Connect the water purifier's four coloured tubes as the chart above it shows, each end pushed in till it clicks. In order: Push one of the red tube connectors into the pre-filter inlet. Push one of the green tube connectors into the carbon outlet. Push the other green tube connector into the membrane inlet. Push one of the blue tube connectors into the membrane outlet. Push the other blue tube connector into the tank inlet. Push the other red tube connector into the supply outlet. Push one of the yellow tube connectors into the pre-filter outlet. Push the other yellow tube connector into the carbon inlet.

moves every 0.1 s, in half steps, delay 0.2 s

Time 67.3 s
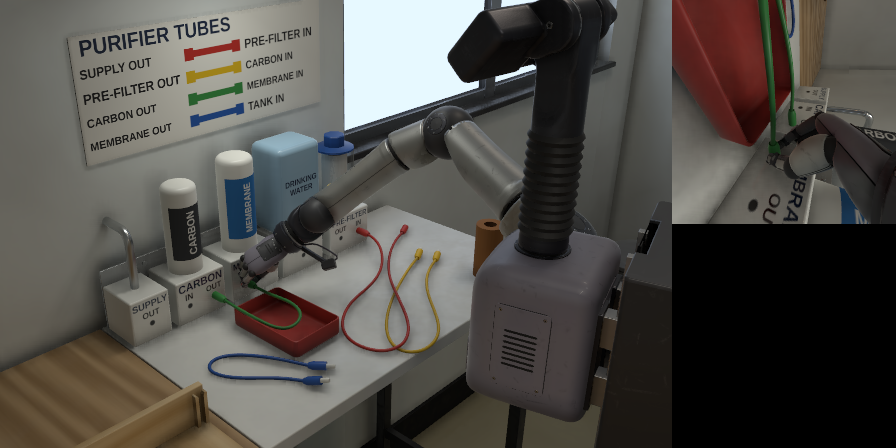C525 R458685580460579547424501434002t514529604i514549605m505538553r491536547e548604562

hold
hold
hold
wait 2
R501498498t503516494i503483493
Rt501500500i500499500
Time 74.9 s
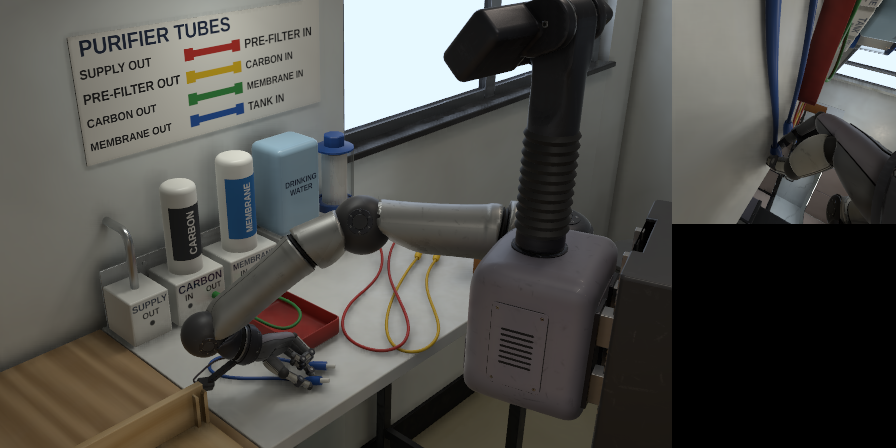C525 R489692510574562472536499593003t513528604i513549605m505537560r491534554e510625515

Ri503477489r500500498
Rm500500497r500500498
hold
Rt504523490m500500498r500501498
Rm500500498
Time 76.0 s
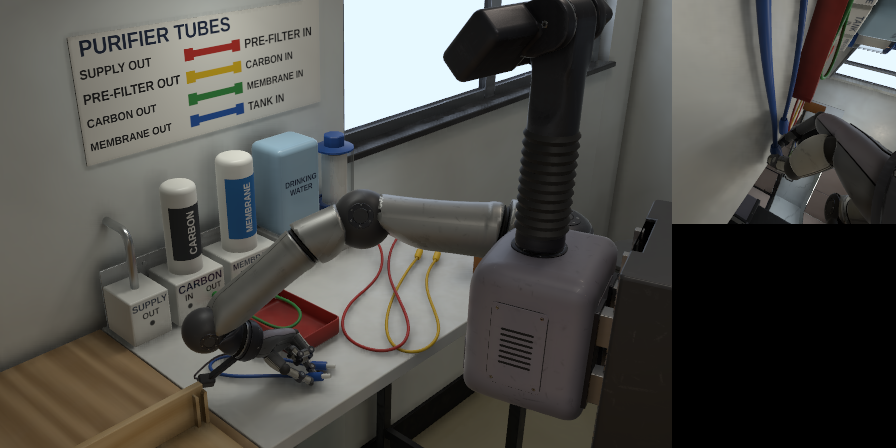C525 R490690510574562472536499593002t512529604i515549605m505537553r491535548e511621516

R598418487504486508500t505523490m500501500r500501499e552374532
R598410503504470511500e564372526
R576416523503456513500
R543434542503444513500e562402496
R510454554501436511500e552424483
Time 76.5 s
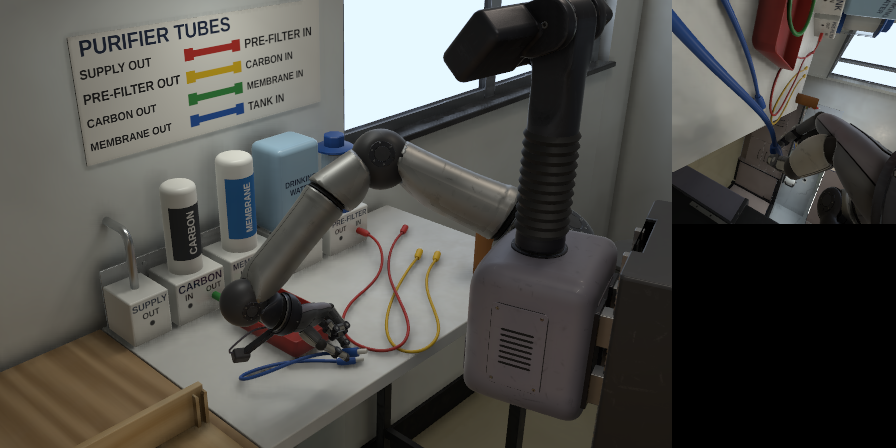C525 R506675508572566478530499595003t513529604i515549605m505538553r491536547e519598521

R488470560501432508500e543444486
R476480561501430508500e538458500
R472488560498430509500e536468513
R471492559498430509500e536470522
R472496557497430507500
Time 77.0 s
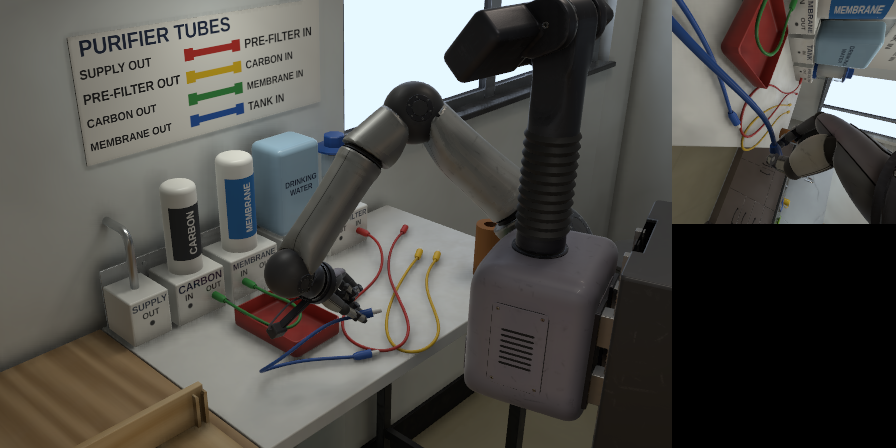C525 R510666518570571507491499600003t513529604i515549605m505538553r491537546e530582520

R472496554497432507500
R472498554495432506500
R472500554493432505500e552480547
R472502554492430504500e556486555
R470502556490430502500e562496573
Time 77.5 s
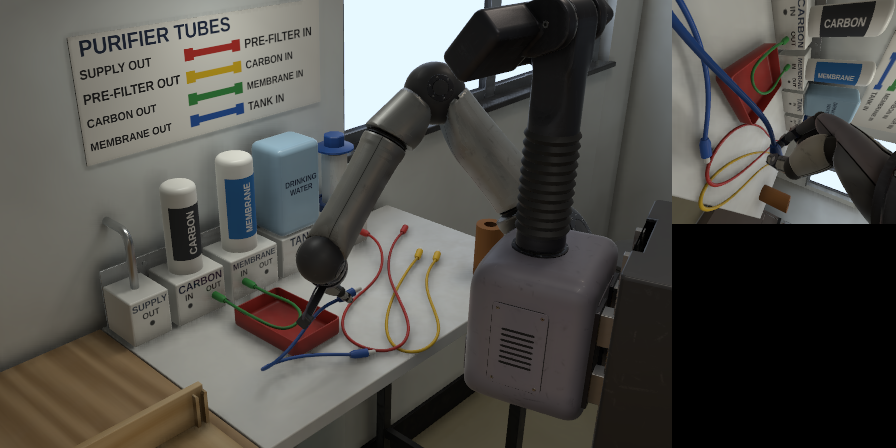C525 R503665531555575536445500584003t514529604i515549605m505538553r491537546e538576525

R470504556490430502500e565504579
R470506556490432502500e570510582
R470510556490432502500
R473512555492432501500
R479514555492430501500
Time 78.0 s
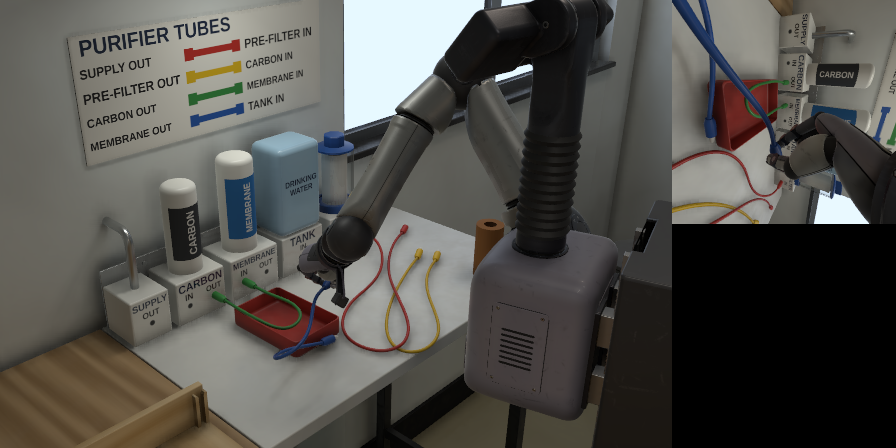C525 R496665544531579553412502547003t514529604i515549605m505538553r491537546e550576539

R484516554492430501500
R487522554492430504500
R489526555492432504500
R485532560492432504500
R480538566493432502500e537552546
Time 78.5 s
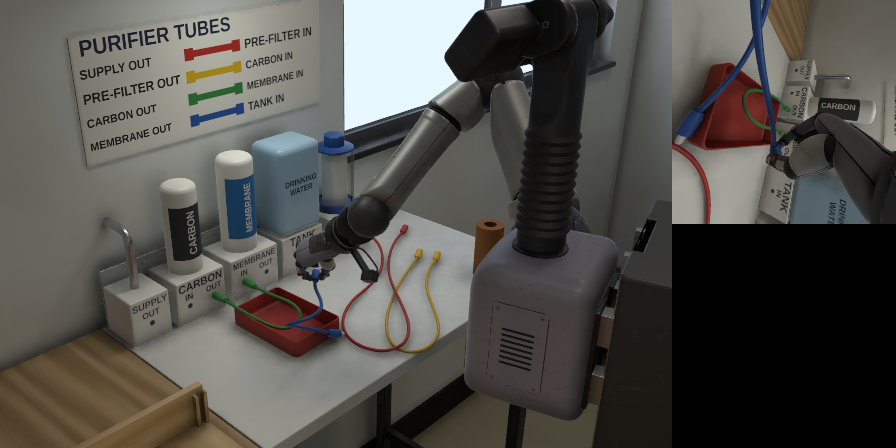C525 R490669557500583555400503495003t514529604i515549605m505538553r491537546e566581554

R474544574494434501500e505548535
R464546579494440501500e470538522
R454546579496450499500e437532508
R449542569497462500500e422532501
R449536557497474500500e425536501
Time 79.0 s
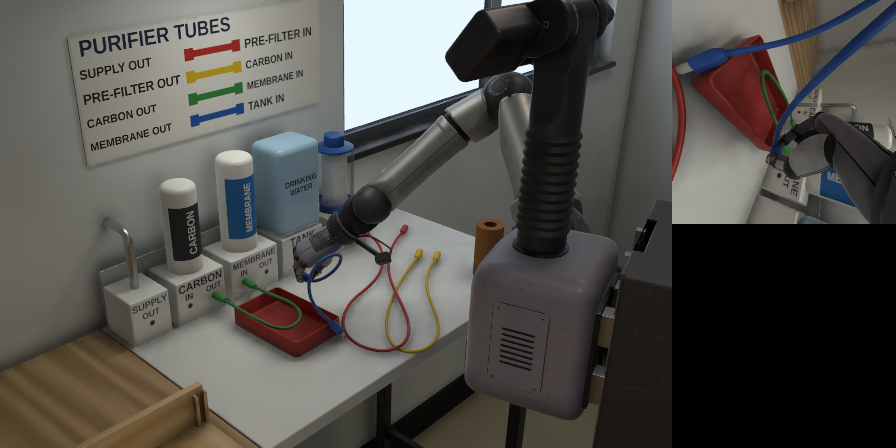C525 R486676569477586546412501453003t514529604i515550605m505538553r491537546e572590562

R458526543498484499500
R465514534500490500500
R475506521
hold
hold
